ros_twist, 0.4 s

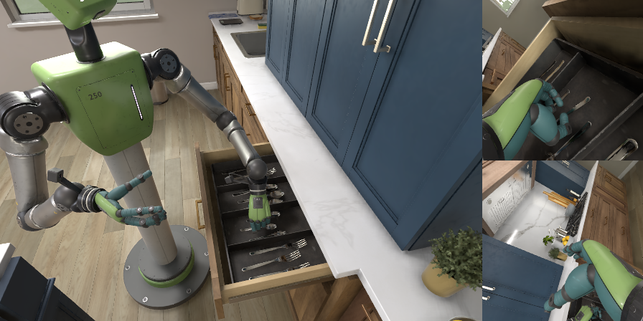R 462 -112 401, 39 90 17, 92 -38 -11, 96, tips 15 -12 123, 21 106 124, 4 106 125, -13 107 122, -28 104 102. L 549 178 27, 4 4 -100, -67 75 0, 6, tips 18 -32 106, 18 -62 108, 6 -44 74, -10 -41 65, -22 -40 59. Camera 900 -269 866, -51 54 -67, 74 68 -1

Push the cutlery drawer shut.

right_twist: {linear: {x: 0.000, y: 0.000, z: 0.000}, angular: {x: 0.00, y: 0.00, z: 0.00}}
right_gripper: {position: 0.096}
right_thumb: {thumb_x: 0.000, thumb_y: 0.000, thumb_z: 0.000}
right_index: {index_x: 0.000, index_y: 0.000, index_z: 0.000}
right_middle: {middle_x: 0.000, middle_y: 0.000, middle_z: 0.000}
right_ring: {ring_x: 0.000, ring_y: 0.000, ring_z: 0.000}
right_little: {little_x: 0.000, little_y: 0.000, little_z: 0.000}
left_twist: {linear: {x: -0.065, y: -0.079, z: 0.191}, angular: {x: -0.05, y: -0.20, z: 0.23}}
left_gripper: {position: 0.006}
left_thumb: {thumb_x: 0.000, thumb_y: 0.000, thumb_z: 0.000}
left_index: {index_x: 0.000, index_y: 0.000, index_z: 0.000}
left_middle: {middle_x: 0.000, middle_y: 0.000, middle_z: 0.000}
left_ring: {ring_x: 0.000, ring_y: 0.000, ring_z: 0.000}
left_little: {little_x: 0.000, little_y: 0.000, little_z: 0.000}
